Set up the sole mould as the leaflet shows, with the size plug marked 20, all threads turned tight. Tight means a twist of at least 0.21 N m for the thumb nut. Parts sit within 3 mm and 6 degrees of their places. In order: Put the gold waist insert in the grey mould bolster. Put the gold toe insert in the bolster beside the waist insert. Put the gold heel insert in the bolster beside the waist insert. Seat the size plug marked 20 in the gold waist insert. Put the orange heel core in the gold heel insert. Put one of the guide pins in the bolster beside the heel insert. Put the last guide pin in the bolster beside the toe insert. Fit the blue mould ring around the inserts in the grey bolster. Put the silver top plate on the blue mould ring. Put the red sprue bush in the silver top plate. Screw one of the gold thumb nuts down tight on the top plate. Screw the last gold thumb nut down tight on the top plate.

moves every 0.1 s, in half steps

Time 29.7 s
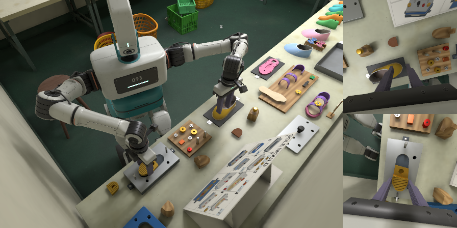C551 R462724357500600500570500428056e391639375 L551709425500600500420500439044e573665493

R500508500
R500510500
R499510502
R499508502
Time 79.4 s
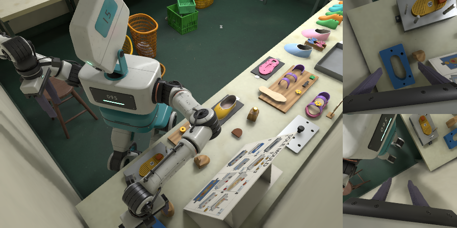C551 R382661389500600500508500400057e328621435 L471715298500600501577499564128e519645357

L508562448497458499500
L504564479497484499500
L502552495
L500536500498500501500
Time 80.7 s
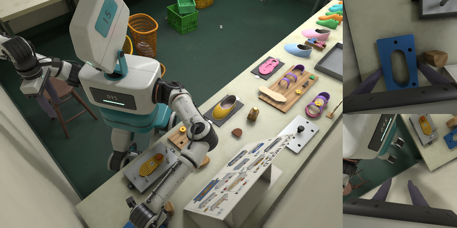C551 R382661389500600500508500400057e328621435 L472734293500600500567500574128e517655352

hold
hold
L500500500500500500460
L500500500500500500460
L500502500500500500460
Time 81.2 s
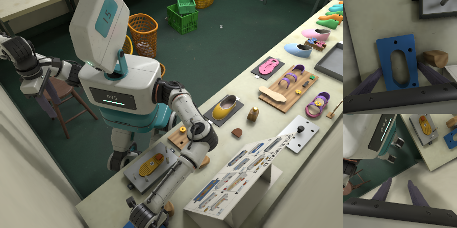C551 R382661389500600500508500400057e328621435 L472735293500600500567500574120e517656352

hold
L500500500500500500460
L500500500500500500490
L500500500500500500490
L500500500500500500490
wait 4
L500484500
L500466500
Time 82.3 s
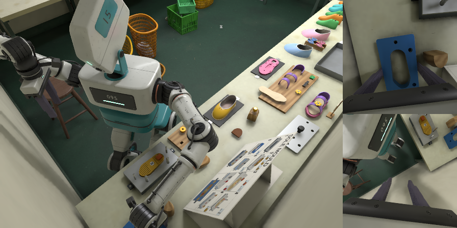C551 R382662389500600500508500400057e328621435 L472734293500600500567500574114e518655352

L498436501
L497416508
L498402525500502500500
L498406545500506500500
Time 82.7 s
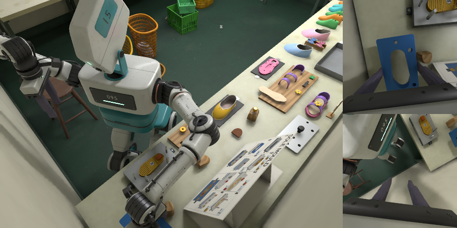C551 R382662389500600500508500400057e328621435 L472720295500600500568500573114e519650354

L496430565500524500500
L495458579500544500500
L495478579500554500500e545490528
L495488574500556500500e536494523
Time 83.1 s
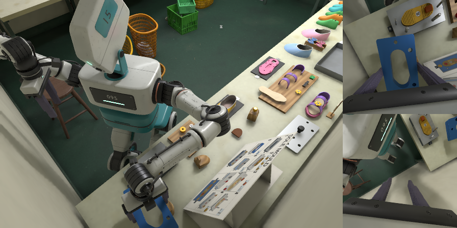C551 R382661389500600500508500400057e328621435 L471710312500600499588500547114e528646361

L495494574503558501500e533500521
L495496574503558501500e532504519
L495494574502558499500e529504518
L494494572500558500500e524504516
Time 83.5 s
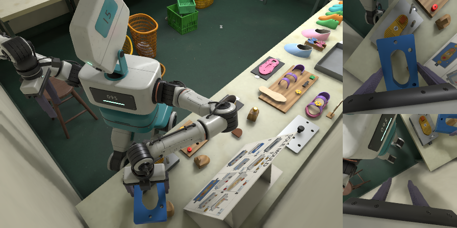C551 R382661389500600500508500400057e328621435 L470710327500600500600500509114e535646365

L494494572500558500500e524504516
L495494574502556499500e522504515
L495494574502556499500e516502513
L494494572502558499500e516502513
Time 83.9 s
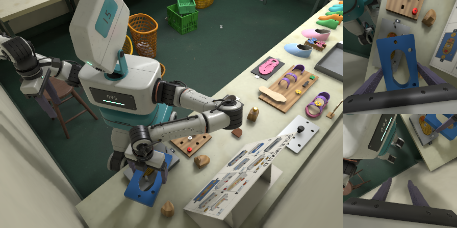C551 R382662389500600500508500400057e328621435 L469710344500600499591499460114e540648368

L495494574503558501500e514502511
L495496574500554500500e513502510
L495498570500540500500e508498508
L496502561502524499500e507496506
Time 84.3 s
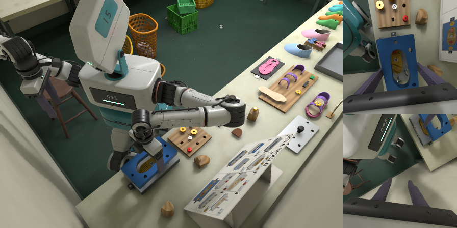C551 R382661389500600500508500400057e329621435 L468710360500600499571499430114e542648370

L497508538502510499500e503500501
L498512516e502502499
L500508504e502502499
Le503500501
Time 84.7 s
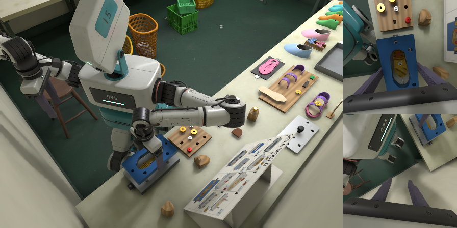C551 R382661389500600500508500400057e328621435 L468713364500600500569500428114e543648370

L498496501
hold
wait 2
L500494500
L500496500
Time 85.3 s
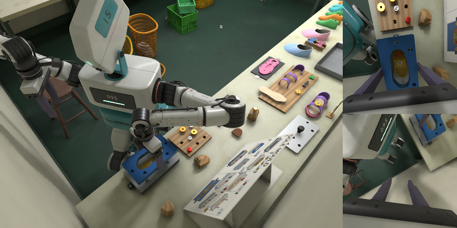C551 R382661389500600500508500400057e328621435 L468714364500600500569500428114e542648370

L499500498
L500504500
L500506500
L500506500
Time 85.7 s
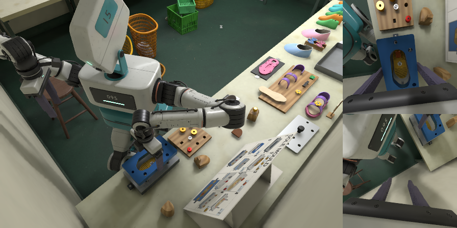C551 R382662389500600500508500400057e329621435 L468716363500600500569500428114e543649370

L500504500501500502500
L501504502
L501504502
L498506501
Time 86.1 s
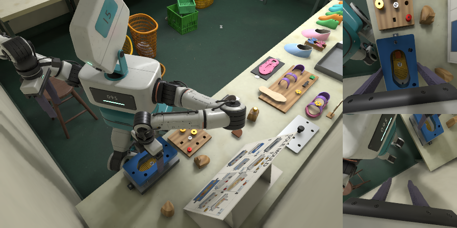C551 R382662389500600500508500400057e329621435 L468718363500600500569500428114e543651369

L498506501
L500506500
L500504500
L500504500
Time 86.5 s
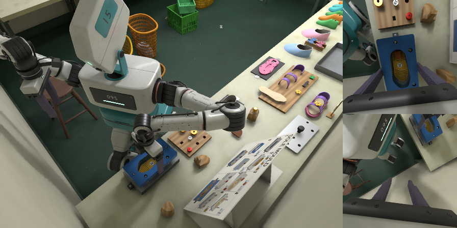C551 R382662389500600500508500400057e328621435 L468721363500600500569500428114e543652369

L500504500
L501504502
L499504503
L498506501
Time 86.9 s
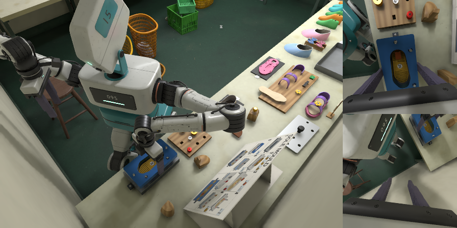C551 R382662389500600500508500400057e328621435 L468723364500600500569501428114e543653368

L500506500
L500504500
L500504500e496496500
L500506500e496496500
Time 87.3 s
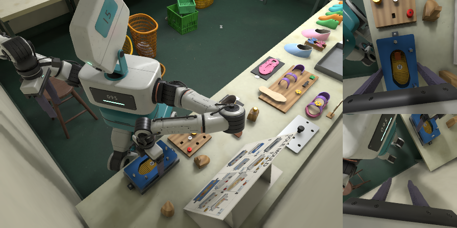C551 R382661389500600500508500400057e328621435 L468726363500600500569500428114e543653368

L500504500e497502499
L501502502e500502500
L500500500
L500500500
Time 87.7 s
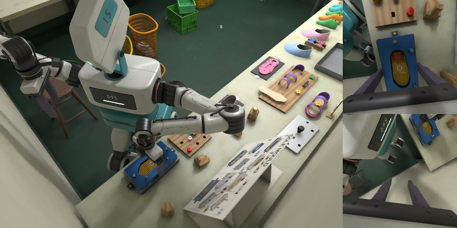C551 R382661389500600500508500400057e328621435 L468727363500600500569500428114e543653368

L500500500500500500500
L500494500
hold
hold
hold
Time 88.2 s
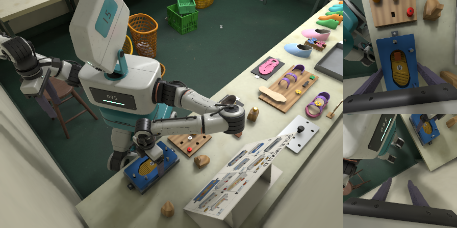C551 R382662389500600500508500400057e328621435 L468727363500600500569500428114e543653368

hold
hold
L500500500500500500514
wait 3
L501498502
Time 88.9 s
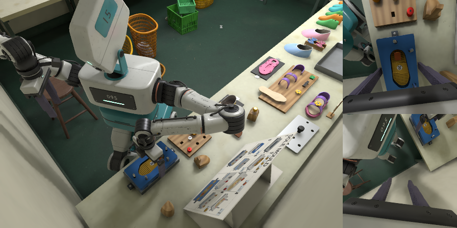C551 R382662389500600500508500400057e328621435 L468727363500600500569500428128e543653368

L501482502
L502462499
L512444497
L528432494
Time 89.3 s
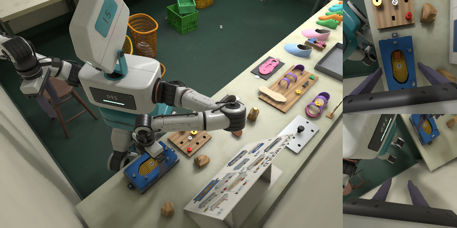C551 R382662389500600500508500400057e328621435 L469720363500600500569500428128e544652370

L555440487
L578458479
L584478479
L579490481
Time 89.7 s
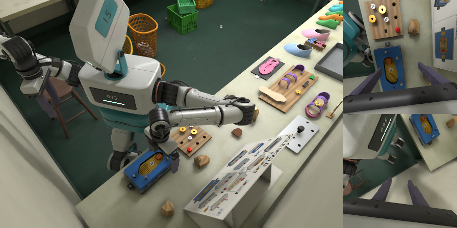C551 R382662389500600500508500400057e328621435 L484710359499600500569501428128e555658380

L565496483
L553498486
L539498490
L525498493
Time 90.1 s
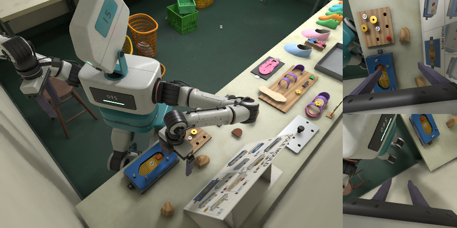C551 R382662389500600500508500400057e328621435 L495709357499600500569501428128e561665386

L512500497
hold
hold
hold
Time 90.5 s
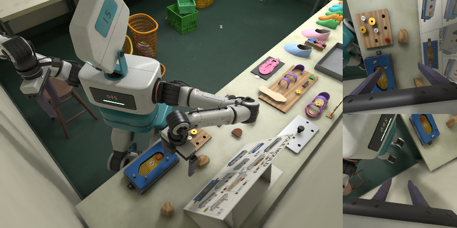C551 R382662389500600500508500400057e328621435 L497709356500600500569500428128e561666387

B494500491
B484500474
L498498501 B474501457
R498498505 B467502445
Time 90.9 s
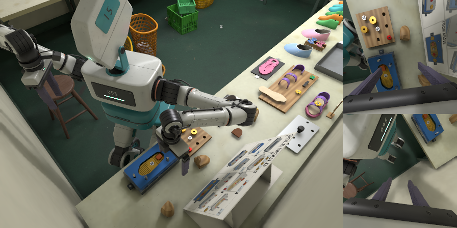C551 R379662402500600500499500400057e329621448 L490709358500600500562500422128e558666384

B464502440
B466502443
B472501454
B482501470
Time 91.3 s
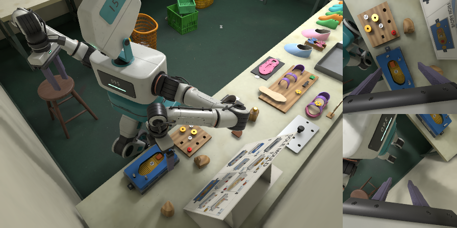C551 R377661424500600500484500401057e336621481 L481709364500600500550500414128e550666379

B492500489
R501502494 L502502499 B496500509
B492500526
B485500540
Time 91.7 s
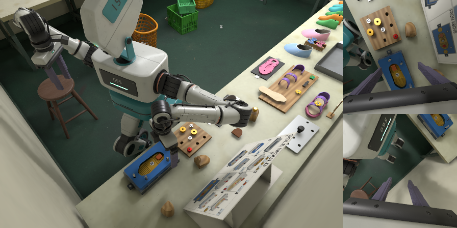C551 R380662425500600500487500401057e338621482 L486709368500600500553500415128e554666383

L504498502 B478499552
R501498502 B474498562
B471498567
R502500499 B471498569
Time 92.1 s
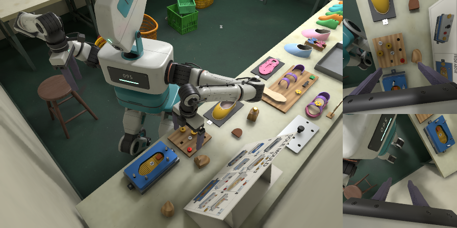C551 R395661424500600500506500400057e342621472 L510709388500600500568500427128e573666414

B472498566
L500500500 B475499560
R498500501 B480499550
B485499536
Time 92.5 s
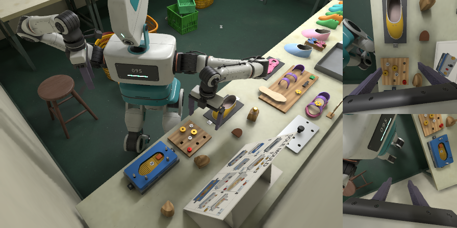C551 R409661425500600500523500403057e349621462 L528709410500600500580500439128e586666448

B492500521
L498500499
R498500499
hold
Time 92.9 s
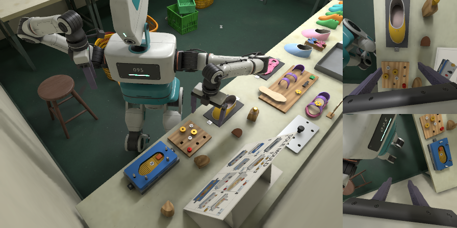C551 R411661425500600500525500403057e350621460 L530709412500600500581500441128e588666454

L498500500
L500500500
hold
hold
L523500503500498500460
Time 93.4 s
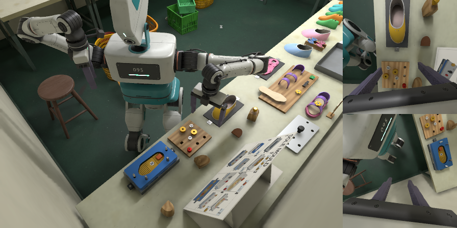C551 R410661425500600500525500403057e350621461 L530709412500600500581500441128e588666454

L546502503500494500460
L552502504500488500460
L550500502500484500500
L550500502500484500500
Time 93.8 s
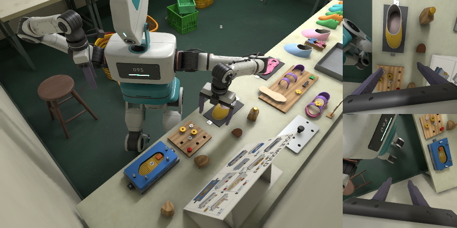C551 R410661425500600500525500403057e350621461 L540709413499600500585500448111e590672461

L548502501500484500460
L537502501500484498460
L523502501500488498460
L515500501500492500460e499504506
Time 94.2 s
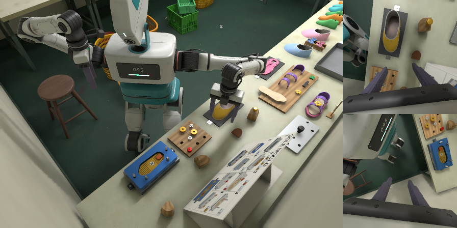C551 R410661425500600500525500403057e350621461 L548709413500600500591500458084e591676466

L515498501502494500460e499502506
L516500500500492498479e499502506
Re500500500 L515500501500492498500e502490516
L515500503500492500500
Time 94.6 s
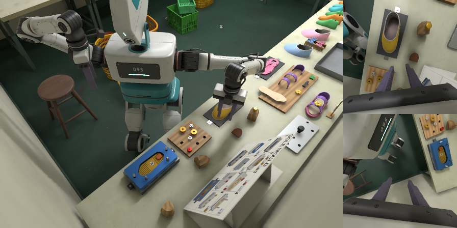C551 R410661425500600500525500403057e350620461 L551709413500600499593500462041e591676467

L517500502502492500500
L519498502500490500500
L516500500500492500500
L515500501500492500500
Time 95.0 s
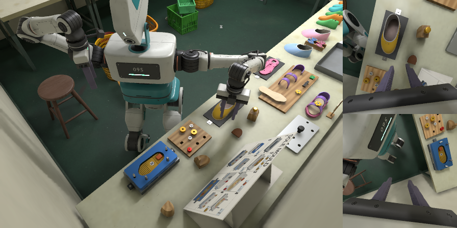C551 R410661425500600500525500403057e350620461 L555709414500600500595500468041e592675470

L515500501500492500500
L513500501500492500500
L513500501500492500500
L515500501500492498500
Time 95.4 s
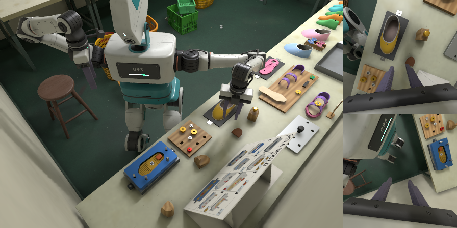C551 R410661425500600500525500403057e350620461 L557709414500600500596500473041e592675472

L515500501500494498500
L515500501500494500500
Re500502500 L519500502500490500500e499494515
L556502503500468500500
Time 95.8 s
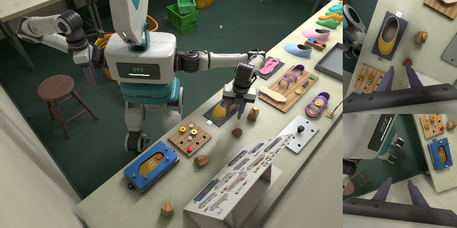C551 R410661425500600500525500403057e350621461 L561709414500600500598500479041e592675475

L599504503500446500500
L624502503500434500500e495476548
L626502501500432500500e494460543
L626502495500432498500e493454522
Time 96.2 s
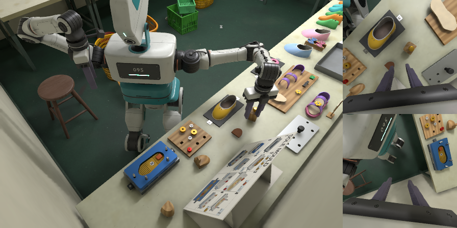C551 R410661425500600500525500403057e350621460 L586710415499600500597501525041e591670484

L627502488500432498500e494452499
L626502484500432498500e495458481
L623500483499434496500e496466466
L601502484499446496500e499486461
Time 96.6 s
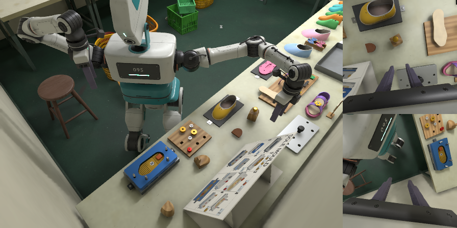C551 R411661425500600500525500403057e350621461 L613710412499600500572500570041e590662481

L573502487500460498500
L561502488500466498500
L559504488500468498500e501522454
L551508490500474498500e497508464
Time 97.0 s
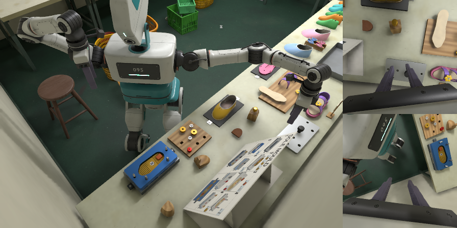C551 R410661425500600500525500403057e350621461 L626710410499600500552500585041e591665471

L544512494500480498500e497492470
L542512494500484498500e492478475
L542512494500484498500e490466467
L539516493500486498500e488466460
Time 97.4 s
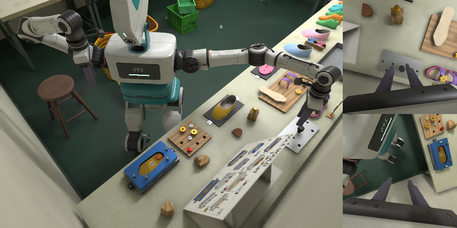C551 R411661425500600500525500403057e350621461 L637713409499600500537500593041e589661464

L535530492500490498500e491486461
L527540494500494498500e497504470
L516538496
L506526499
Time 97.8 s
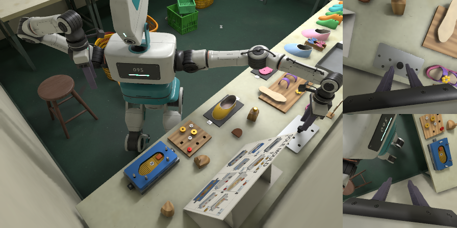C551 R411661425500600500525500403057e350621461 L643720407500600500532500595041e588660458

L500514500
L500506500
hold
hold
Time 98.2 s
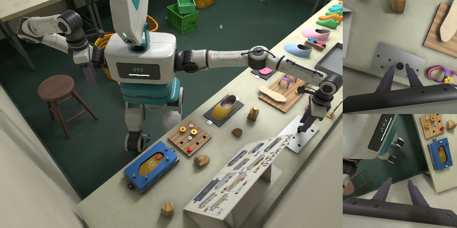C551 R410661425500600500525500403057e350621461 L643722407500600500532500595041e588661459

L500522500500498500500
L500544500
L500538502
L500518500
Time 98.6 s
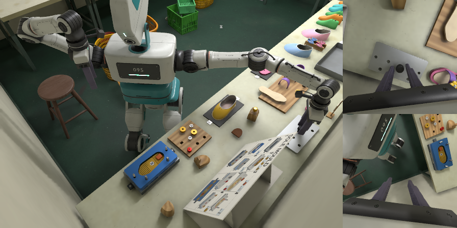C551 R411661425500600500525500403057e350621460 L643728408500600500531500595041e589664460

hold
hold
L500500500500500500460
L500500502500500500460
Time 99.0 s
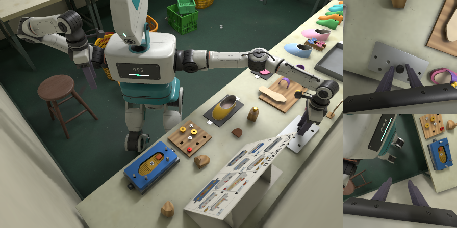C551 R410661425500600500525500403057e350621460 L643729407500600500531500595041e589665460

L500502502500500500460
hold
L500500500500500500473
hold
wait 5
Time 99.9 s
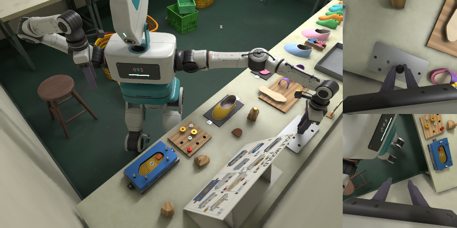C551 R410661425500600500525500403057e350621461 L643729408500600500531500595027e589665461

L500484500
L500466500
L498438499500500500500
L492418502
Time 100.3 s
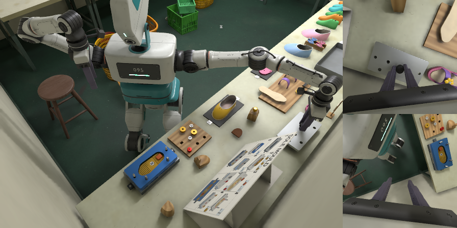C551 R411661425500600500525500403057e350621460 L643721408500600500531500595027e588662459

L481414507
L469420516
L461438519
L459462518e509506545
